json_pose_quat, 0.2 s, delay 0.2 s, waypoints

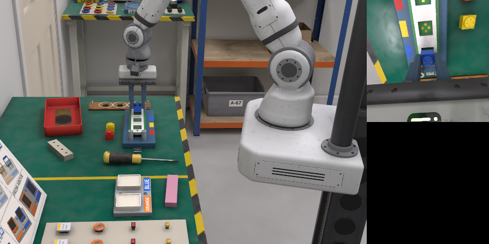R 505 -62 69, 1 0 -100, 96 27 1, 23. Base. Camera 135 1241 691, 15 -88 -45, -98 -19 4
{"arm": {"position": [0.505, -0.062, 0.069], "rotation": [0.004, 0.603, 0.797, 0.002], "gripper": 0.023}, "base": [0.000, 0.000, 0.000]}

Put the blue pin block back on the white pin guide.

{"arm": {"position": [0.505, -0.061, 0.063], "rotation": [0.004, 0.607, 0.795, 0.002], "gripper": 0.018}}
